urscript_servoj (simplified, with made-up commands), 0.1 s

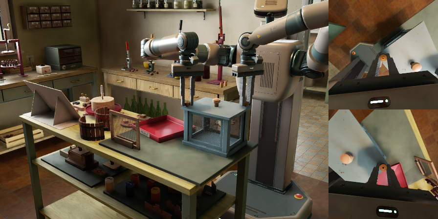R joints 99 30 -81 103 -80 101 -152, 575 -116 207, 0 0 -100, 73 -69 0, 26. L joints 130 25 -113 128 118 -67 152, 419 77 207, 0 0 -100, 89 -46 0, 24. Torso joints 538. Base. Camera 1662 681 611, -72 -62 -31, -65 76 -1
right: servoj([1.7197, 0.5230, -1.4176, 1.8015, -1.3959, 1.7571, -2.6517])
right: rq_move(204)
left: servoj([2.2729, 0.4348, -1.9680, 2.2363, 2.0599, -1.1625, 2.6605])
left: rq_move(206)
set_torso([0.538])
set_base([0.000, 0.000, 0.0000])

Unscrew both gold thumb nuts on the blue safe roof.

right: servoj([1.7234, 0.5235, -1.4197, 1.8005, -1.3916, 1.7561, -2.8282])
right: rq_move(226)
left: servoj([2.3012, 0.4231, -1.9956, 2.2366, 2.0726, -1.1410, 2.8162])
left: rq_move(226)
set_torso([0.539])
set_base([0.000, 0.000, 0.0006])
